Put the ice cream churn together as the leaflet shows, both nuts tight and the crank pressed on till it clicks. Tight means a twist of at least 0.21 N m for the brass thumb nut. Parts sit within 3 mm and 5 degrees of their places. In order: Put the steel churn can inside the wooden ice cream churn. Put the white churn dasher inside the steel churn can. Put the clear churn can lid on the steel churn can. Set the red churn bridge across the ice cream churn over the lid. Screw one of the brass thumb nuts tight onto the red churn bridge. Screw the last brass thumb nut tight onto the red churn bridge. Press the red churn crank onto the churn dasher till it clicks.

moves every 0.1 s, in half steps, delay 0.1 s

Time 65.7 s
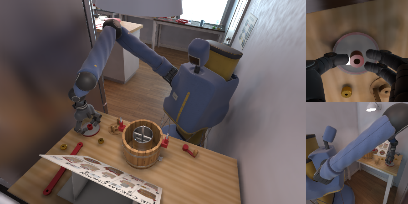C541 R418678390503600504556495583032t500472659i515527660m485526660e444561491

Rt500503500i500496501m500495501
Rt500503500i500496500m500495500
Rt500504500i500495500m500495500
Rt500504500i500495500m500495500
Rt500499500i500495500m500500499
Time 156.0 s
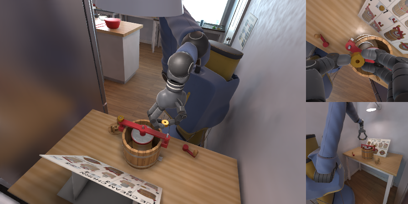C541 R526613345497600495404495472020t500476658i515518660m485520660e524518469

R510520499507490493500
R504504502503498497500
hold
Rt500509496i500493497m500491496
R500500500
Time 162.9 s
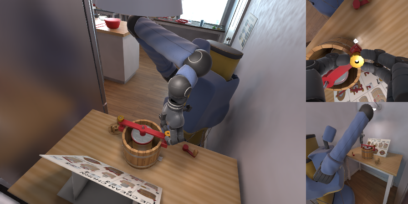C541 R528629345501600499523499403019t500475658i515516659m485519659e487543449

R503502497501582499500
R503502497501584499500e489514491
R504502499500568500500t500508497i500496498m500494498e507492505
R504502499500536500500t500501500i500499500m500499500e514484509
R504502499500514500500t500499500i500501500m500501500
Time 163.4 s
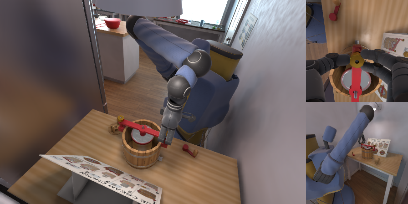C541 R528629345501600500456500410020t500475658i515517659m485520659e488542449

Rt500497500i500502500m500502500
Rt500496500i500504500m500503500
R503500500t500493501i500511500m500507500
Rt500495500i500511500m500508500
Rt500499500i500507501
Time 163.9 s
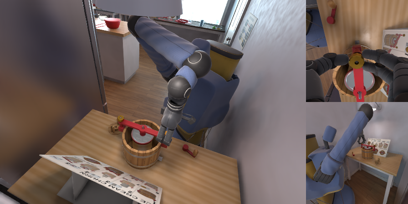C541 R528629345502600500453501412033t500469659i515524659m485525659e488542449

Ri500503501e507494505
R499496501
R500492503500500503500i500501500e519482510
R499492501e525478510
R501494501500500503500e519484507
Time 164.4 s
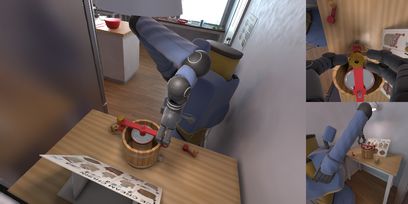C541 R528628345501600500453500412038t500469658i515529660m485530660e492538452

hold
hold
hold
R503498500500456500500
R503496500500414500500m500499500e528478513
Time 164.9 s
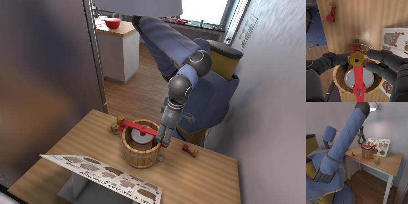C541 R527628345500600500453500412038t500469659i515529660m485530660e493537452

R504496502501400501500
R501496501501396501500e536472519
R500498500500394500500
R501498501500396500500e537474521
R503498500500396500500
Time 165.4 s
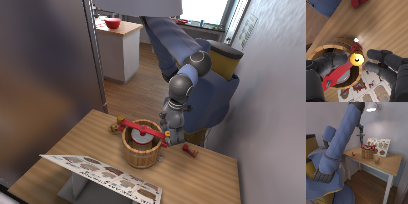C541 R527628345499600500542500409038t500469659i515530660m485529660e502530457

R503496500500396500500e541476519
R503498500500394500500
R503498500500396500500
R501500501500396500500e542478517
R500498500499396501500
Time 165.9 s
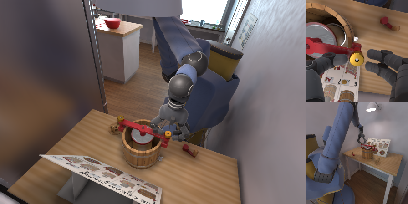C541 R528628345499600499600501498038t500469659i515530660m485529660e517522463

R501496501499396501500
R501498501500396500500
R500498500500396500500e543488510
R501498499500396500500
R504498502500396500500
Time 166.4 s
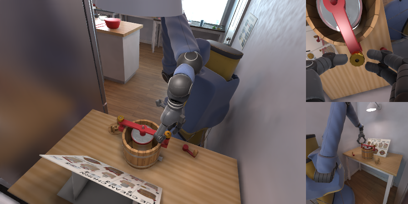C541 R527628345500600499556501583038t500469659i515530660m485529660e529518467

R503498500499396501500
R500498500499396501500
R501498501500396500500t500503500i500497500m500497500e548496497
R503498500500396500500t500512500i500488500m500489500
R503498500500402500500m500489500
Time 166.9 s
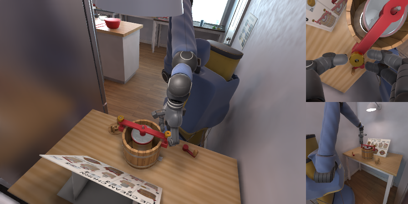C541 R527628345500600499459501591034t500471659i515528660m485527660e543516467

R501498501500436500500t500502500i500498500m500498500
R500498503500478500500t500499498i500502499m500502499
Rt500505495i500498497m500497497
Rt500512493i500492495m500492495
R501498501500506500500m500492496
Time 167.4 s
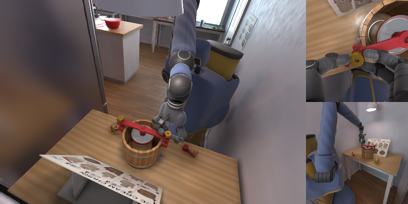C541 R528628345501600499427501569023t500475658i515521658m485522658e546516466

R500498503500542500500t500514494i500490497m500488496
R500498503500584500500
R501498501499604499500
R503498503497608500500t500514493e449504503
R503500503497610500500
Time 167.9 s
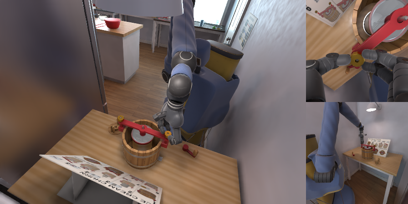C541 R527628345500600499480501598022t500476658i515519659m485522659e537517467

R504500502497610500500
R503500500499610499500e451510493
R503500500499608499500
R504500499499608501500
R504500499499608501500
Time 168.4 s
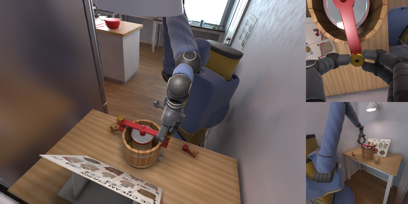C541 R527628345500600499574500567022t500476658i515519659m485522659e523519466

R504500499499608501500
R503500497499608501500e457520482
R503500497499608501500
R503500497500608503500
R503500497501608501500e463524474
